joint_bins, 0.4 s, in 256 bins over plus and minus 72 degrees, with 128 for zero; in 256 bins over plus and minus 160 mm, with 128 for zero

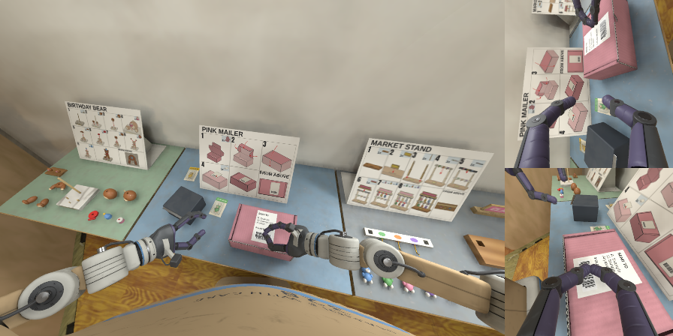R joints 17 42 -68 115 -14 -24 124, 288 -40 118, 35 74 -57, 90 -43 0, 0, tips 0 -4 145, 0 7 146. L joints -17 58 -39 131 1 -21 50, 292 171 164, 61 -60 -52, -57 11 -81, 40, tips 0 29 146, 0 -28 147. Torso joints 627. Base. Camera 91 3 692, 64 2 -77, 3 -100 0

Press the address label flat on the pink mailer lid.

124 158 130 148 133 138 130 60 128 111 131 128 147 132 128 128 128 128 128 128 128 81 128 128 128 128 128 128 128 128 128 128
